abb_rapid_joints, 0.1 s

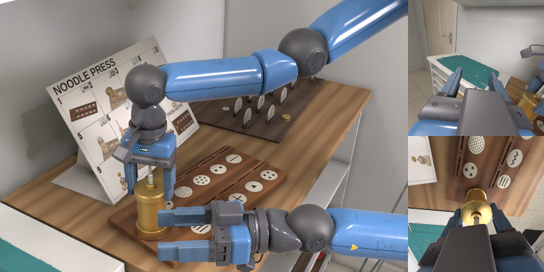R joints -34 57 37 0 -93 127, 613 142 123, 1 0 -100, -100 5 -1, 66. L joints 15 -18 117 -4 -9 4, 530 336 193, 96 26 1, 26 -96 0, 63. Torso joints 727. Base. Camera 384 842 670, 15 -85 -50, -98 -18 1
T_ROB_R: MoveAbsJ [-33.8,56.8,36.7,0.0,-93.1,127.0], vmax, fine, tool0;
T_ROB_R: g_MoveTo 65.5;
T_ROB_L: MoveAbsJ [14.6,-17.6,117.3,-3.6,-9.5,3.6], vmax, fine, tool0;
T_ROB_L: g_MoveTo 62.9;
Set_torso [726.9];
Set_base [0.0,0.0,0.0];

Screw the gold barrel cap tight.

T_ROB_R: MoveAbsJ [-33.8,57.6,33.5,-0.2,-91.2,127.2], vmax, fine, tool0;
T_ROB_R: g_MoveTo 54.5;
T_ROB_L: MoveAbsJ [14.6,-17.2,117.0,-3.5,-9.6,3.4], vmax, fine, tool0;
Set_base [-0.1,0.0,0.0];
